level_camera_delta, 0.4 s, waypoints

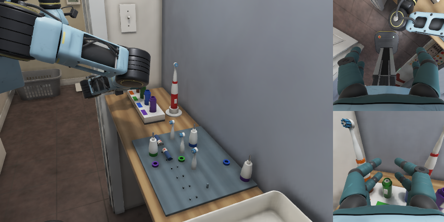R -99 365 957, 80 2 60, 60 0 -80, 26, tips 19 -22 131, 19 20 131, -19 23 131, -19 -22 131. L -349 217 787, 0 100 0, 83 0 -56, 112, tips 19 66 131, 19 -66 131, -19 -66 131, -19 66 131. Base. Camera 494, 1 48 88, 100 -2 0

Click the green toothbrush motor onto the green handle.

R560483421502508535508t500497500i500505500m500503500r500497500 L501500499 B500500500
